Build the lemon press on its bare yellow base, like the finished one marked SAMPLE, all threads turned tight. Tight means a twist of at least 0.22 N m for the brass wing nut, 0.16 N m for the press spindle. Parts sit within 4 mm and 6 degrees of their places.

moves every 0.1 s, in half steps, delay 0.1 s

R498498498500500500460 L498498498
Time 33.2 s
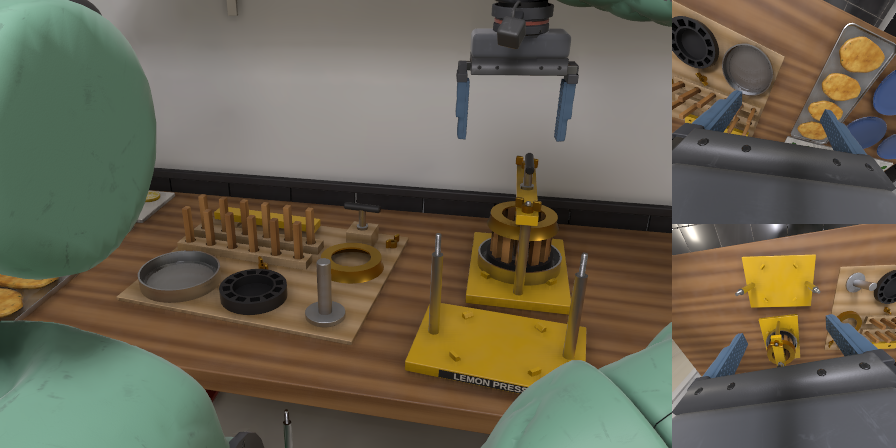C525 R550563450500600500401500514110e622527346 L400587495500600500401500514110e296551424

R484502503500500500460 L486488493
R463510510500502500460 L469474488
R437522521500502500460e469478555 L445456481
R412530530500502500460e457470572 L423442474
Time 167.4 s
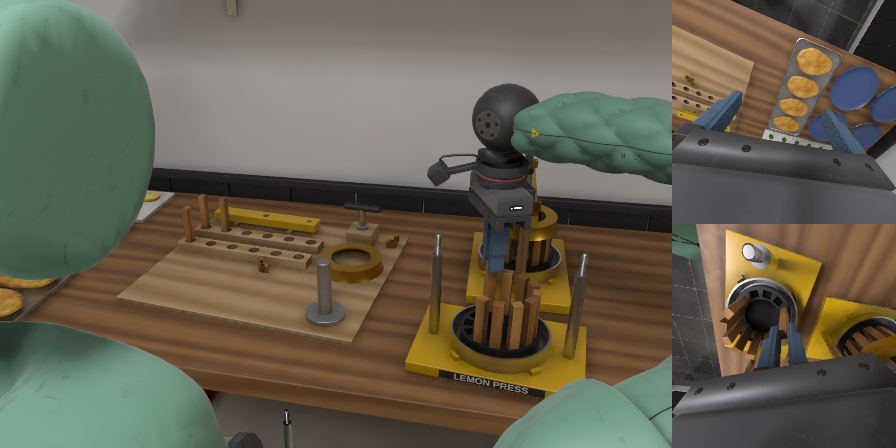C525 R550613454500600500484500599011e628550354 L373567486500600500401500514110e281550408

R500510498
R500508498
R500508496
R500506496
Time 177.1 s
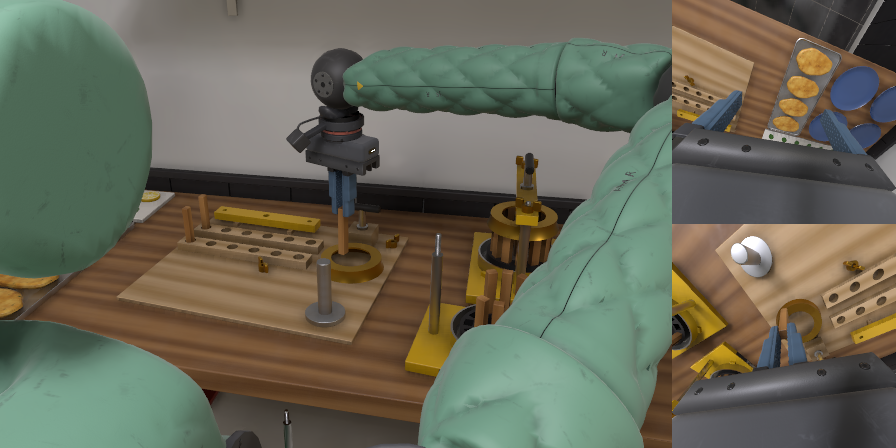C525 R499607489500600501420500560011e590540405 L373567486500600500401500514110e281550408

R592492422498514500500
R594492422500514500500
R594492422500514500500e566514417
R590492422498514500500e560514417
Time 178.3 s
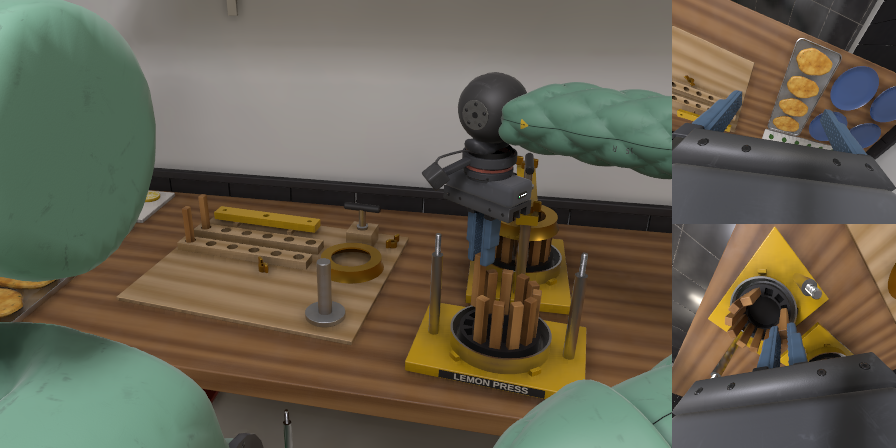C525 R545610452500600500437500578011e627551355 L374567486500600500401500514110e281550408

R498506498
R500502498
hold
R500498498
hold
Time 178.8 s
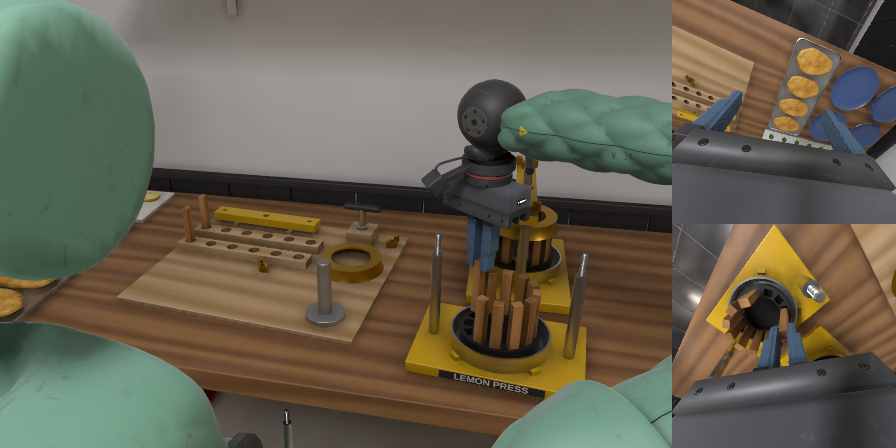C525 R545611452500600500437500578011e627552356 L374567486500600500401500514110e281550408

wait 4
R498498498
hold
hold
hold
R500498498
R500504498500502502500e496496510
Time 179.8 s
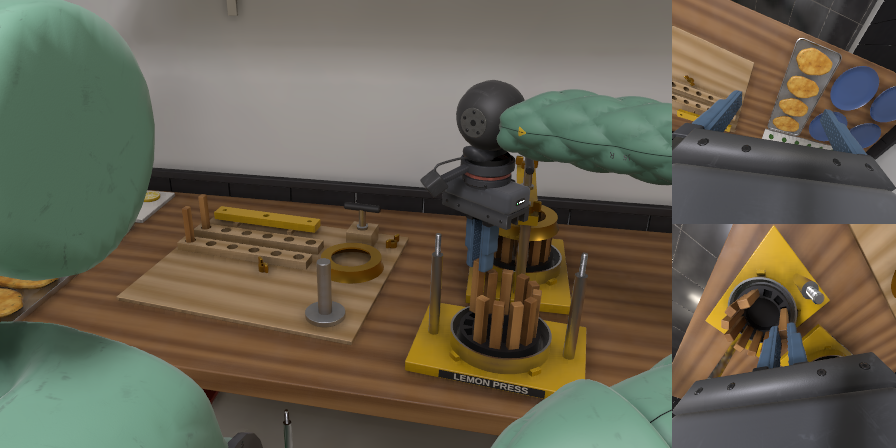C525 R545611452500600500437500578011e627552356 L373567486500600500401500514110e281550408

R500508498
R500508498
R502510498
R502508498
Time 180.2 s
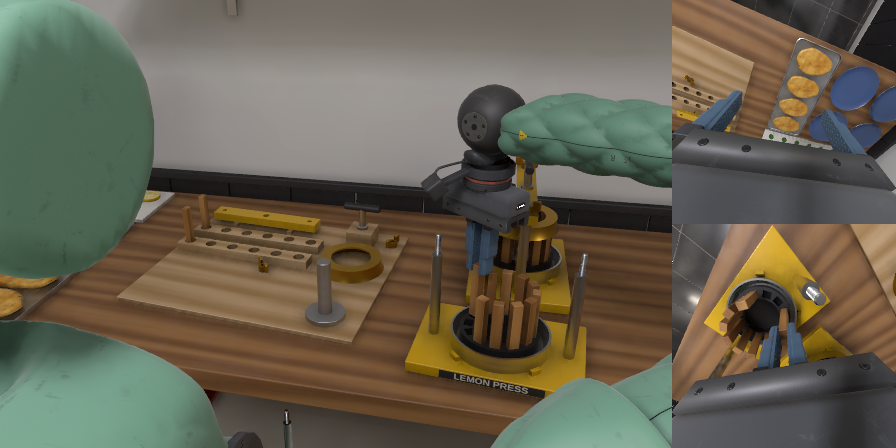C525 R545613452499600500438500578011e627552356 L373567486500600500401500514110e281550408

R500508498
R500508496
R500508496
R500508498
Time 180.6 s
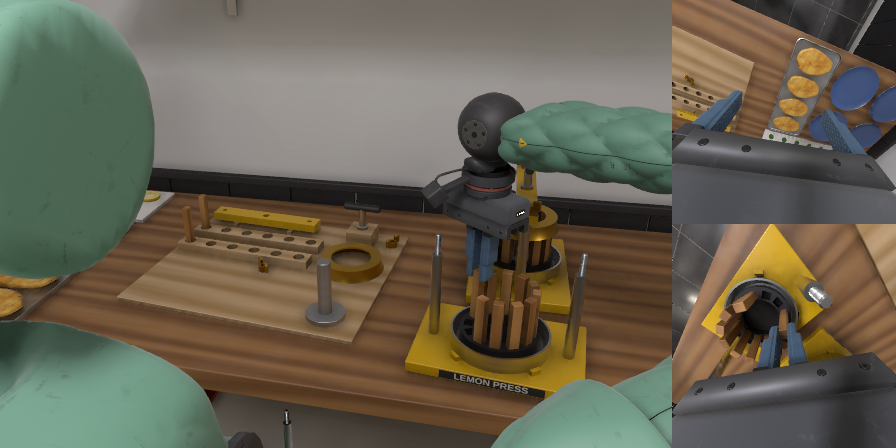C525 R545615452500600500438500578011e628553356 L373567486500600500401500514110e281550408

R500506498
hold
hold
R500498498500500500510
R500498498500500500509
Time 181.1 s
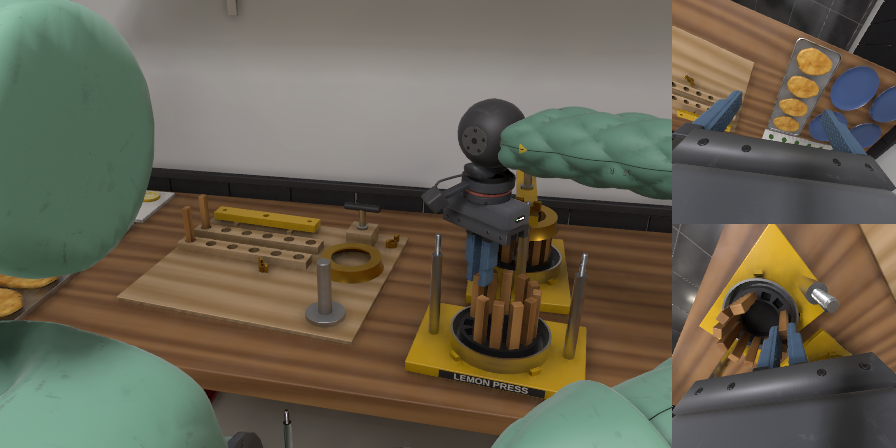C525 R545617452499600500438500578011e628553356 L373567486500600500401500514110e281550408

hold
hold
hold
hold
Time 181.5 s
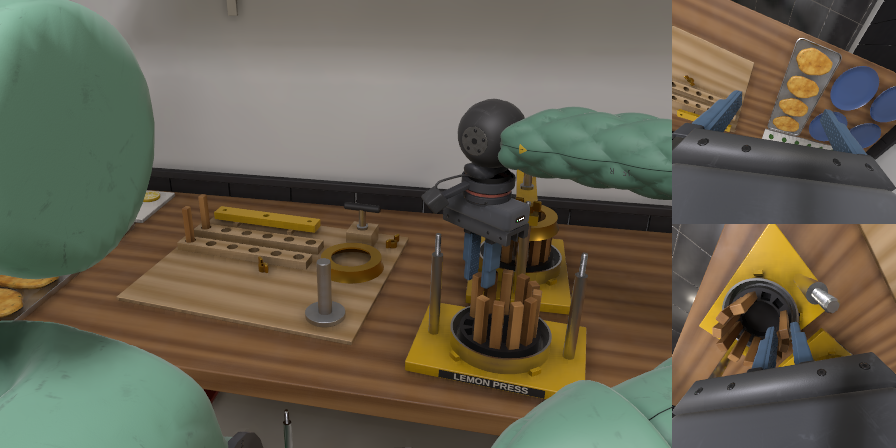C525 R545617452499600500438500578020e628554356 L373567486500600500401500514110e281550408

hold
hold
hold
hold
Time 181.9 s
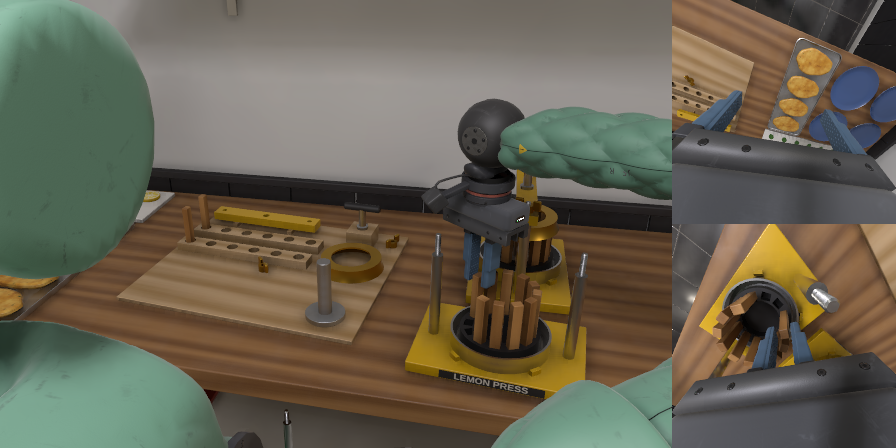C525 R545617452500600500438500578020e628553356 L373567486500600500401500514110e281550408

R500492498
R500470498
R496446500500500500510
R477432511500498500500e481466527
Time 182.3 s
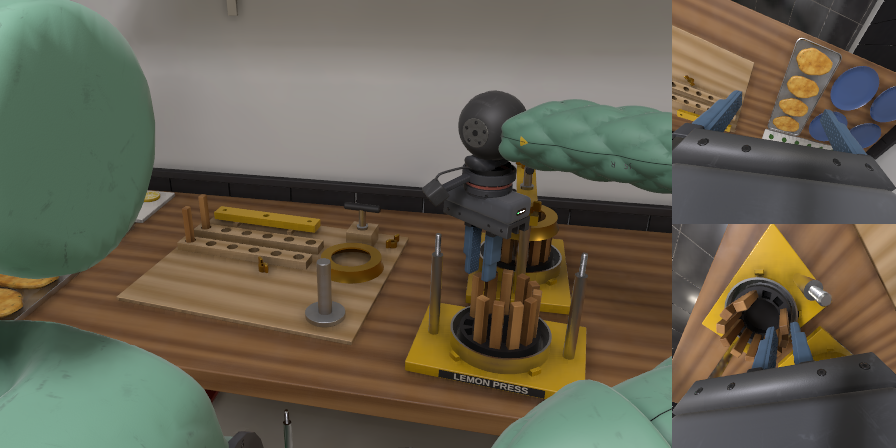C525 R545611452499600500438500578028e627552356 L374567486500600500401500514110e281550408

R457432526500494500500
R428456543500490498500
R407484558500488500500e439466603
R395500565500486500500e429470613
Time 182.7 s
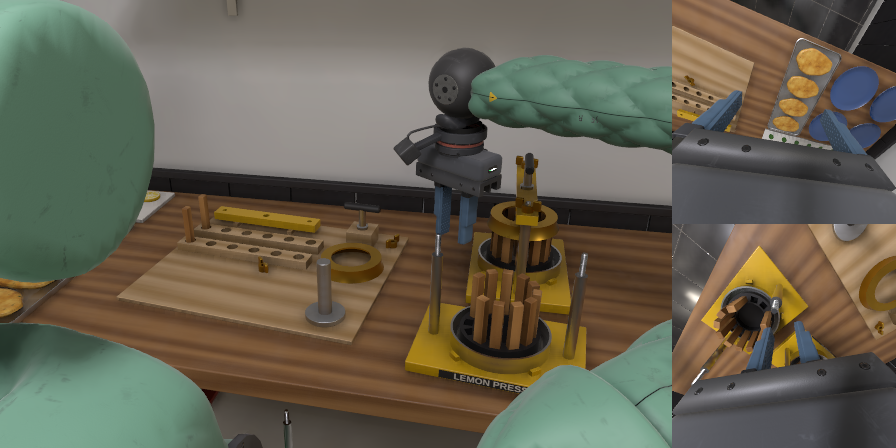C525 R533602459500600500433500575030e622545364 L373567486500600500401500514110e281550408

R395504567502486500500e423480612
R395506563502486500500e421488608
R397502561500486500500e417492604
R399504561500486502500e413496598
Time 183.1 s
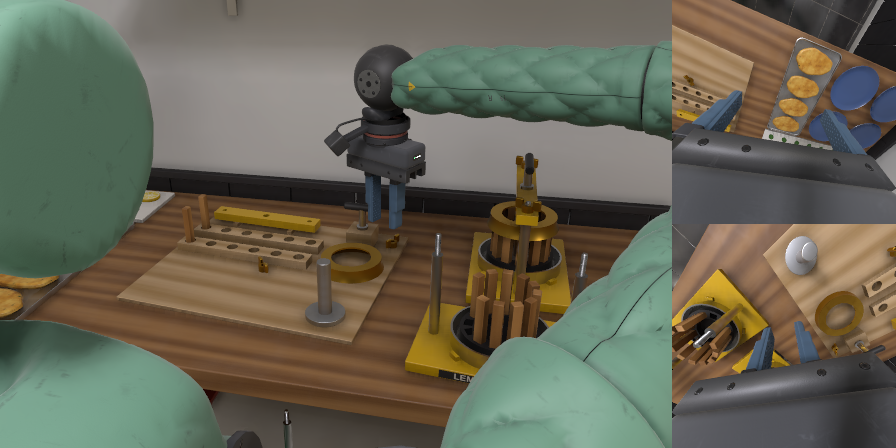C525 R507603476500600499425501566030e601538392 L373567486500600500401500514110e281550408

R397504563502486502500e407500596
R399504563502486500500e406504590
R397504565502486500500e400510589
R397504565502486500500e398514583
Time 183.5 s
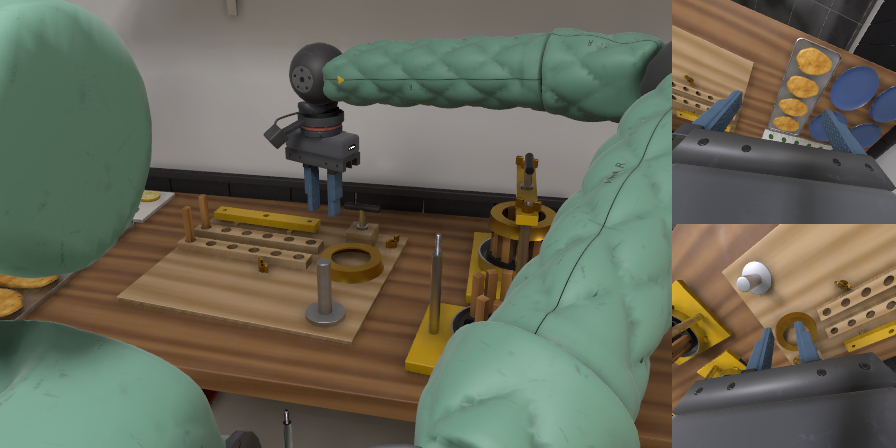C525 R483605490500600499418501558030e581537410 L373567486500600500401500514110e281550408

R397504563502486500500e392516579
R399504563502486502500e390520573
R401504563502486502500e387524569
R401504563502486500500e383528565
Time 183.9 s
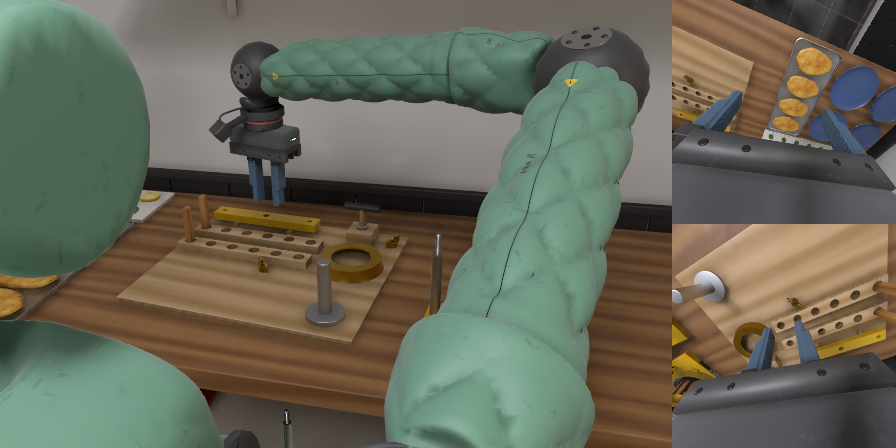C525 R460607505500600499413500549030e559539425 L373567486500600500401500514110e281550408

R397502565502486500500e375530560
R397504565502486500500e367534556
R403504563502486500500e368536548
R407504560502488502500e368540542
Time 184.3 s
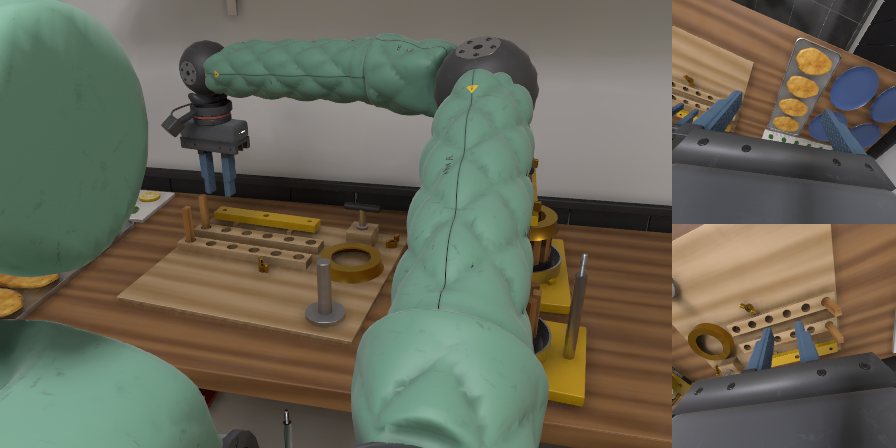C525 R437608520500600499408501539030e532544435 L373567486500600500401500514110e281550408

R417506552502490502500e376538532
R448520534502492500500e411542524
R475532517
R496528506
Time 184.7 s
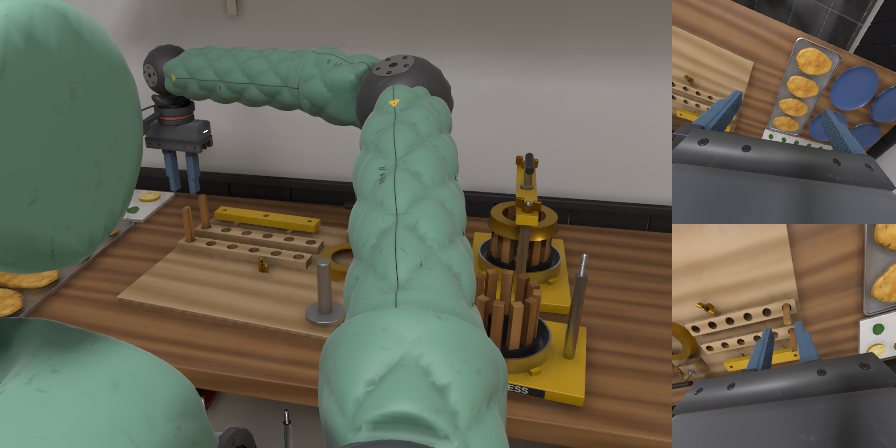C525 R424612528500600499406500534030e517548439 L373567486500600500401500514110e282549408

R504514500
R504504498
R502500498
hold
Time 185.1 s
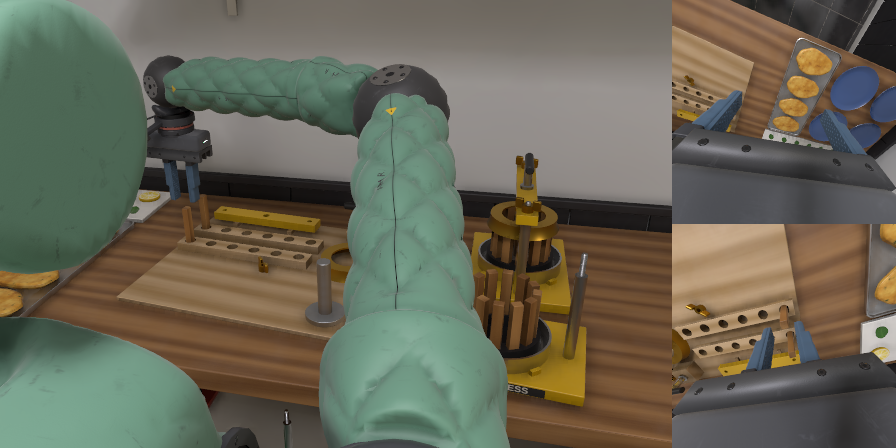C525 R423616528500600500406500534030e516551440 L373567486500600500401500514110e282549408

hold
hold
hold
hold
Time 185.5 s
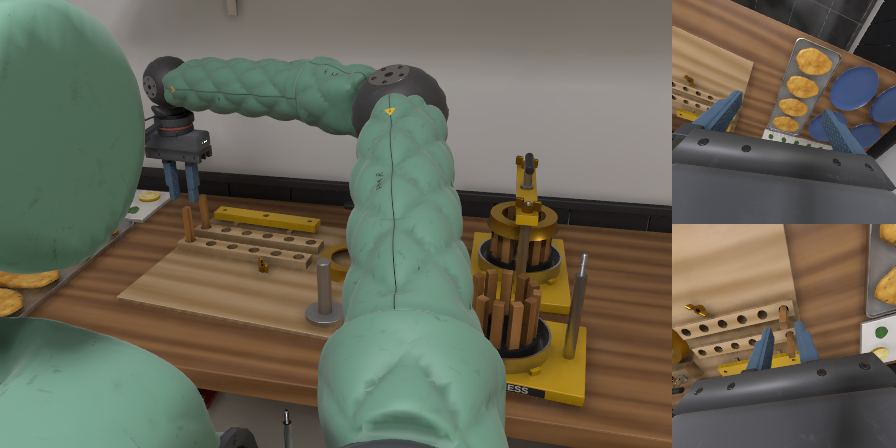C525 R423616528500600500406500534030e516551440 L373567486500600500401500514110e282549408

hold
R504496496
hold
hold
hold
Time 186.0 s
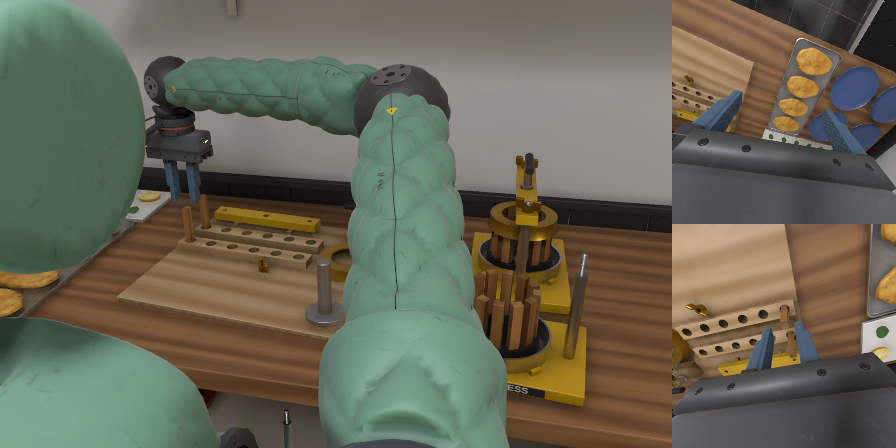C525 R424616528500600500406500534030e516551440 L373567486500600500401500514110e282549408

R500514496
R500528496500498500500
R500528496
R502518498
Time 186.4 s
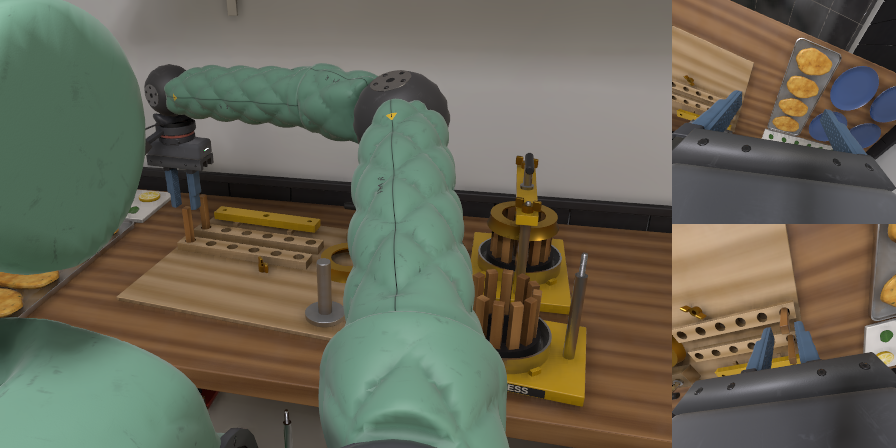C525 R423620528500600500406500533030e516553440 L373567486500600500401500514110e282549408

R502510496
hold
hold
R502496498500500500470
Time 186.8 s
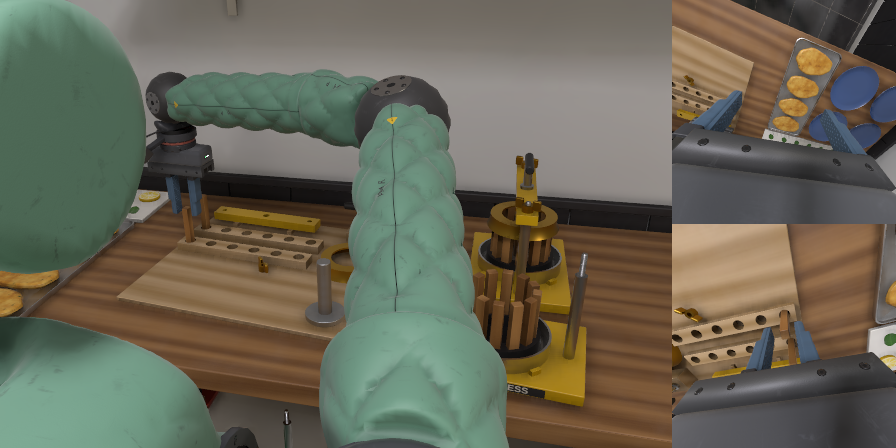C525 R423622528500600500406500533030e516555441 L373567486500600500401500514110e282549408

hold
R500498498
hold
hold
hold
